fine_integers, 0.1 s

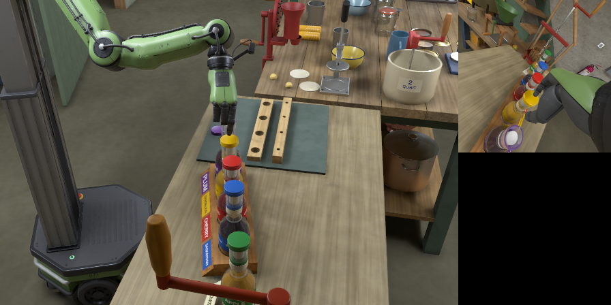R 488 -574 259, 0 0 -100, -12 -99 0, 25, tips 15 19 125, 15 75 126, 6 43 74, -10 40 66. Base. Camera 306 -1609 941, 14 79 -59, 98 -18 -1
48766,-57425,25881,31328,-1945,41,2536,1508,1890,12476,1535,7517,12573,631,4336,7428,-995,4020,6576,0,0,0

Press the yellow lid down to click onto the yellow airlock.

48788,-57356,25258,31331,-1841,30,2566,1519,1843,12482,1532,7545,12575,628,4339,7403,-994,3980,6568,1,0,0
